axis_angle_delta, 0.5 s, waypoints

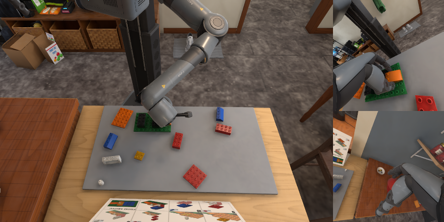R 526 43 476, 0 0 -100, 100 0 0, 96, tips 17 -13 122, 29 106 123, 6 107 125, -18 107 121. L 374 407 45, 1 0 -100, 77 64 1, 17, tips 16 -24 123, 26 -70 125, 6 -45 64, -14 -42 56. Base. Camera 768 633 743, -51 -27 -81, -45 89 -2

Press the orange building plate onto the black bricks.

right position: -0.1 0.0 0.1; thumb: 0.0 0.0 0.0
left position: -0.1 0.0 1.6; rotation: -0.29 0.89 -0.35 0.4; gripper: 2.6; thumb: 0.0 0.8 0.0; index: 0.0 -0.5 0.0; middle: 0.0 0.1 1.0; ring: 0.0 0.2 0.9
base: 0.0 0.0 0.0
